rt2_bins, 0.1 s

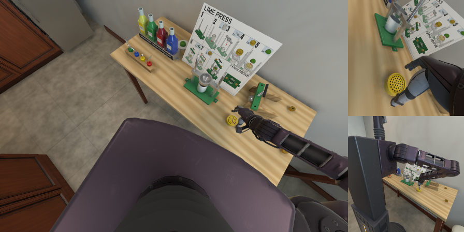R 403 -183 59, 0 0 -100, 90 43 0, 81, tips 13 -8 104, 20 84 106, 5 87 105, -8 34 55, -18 32 50. Base. Camera 97 21 641, 28 14 -95, 45 -89 0

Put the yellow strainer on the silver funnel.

0 128 128 126 128 128 128 0 128 128 128 128 128 128 128 128 128 128 128 128 128 128 128 128 128 128
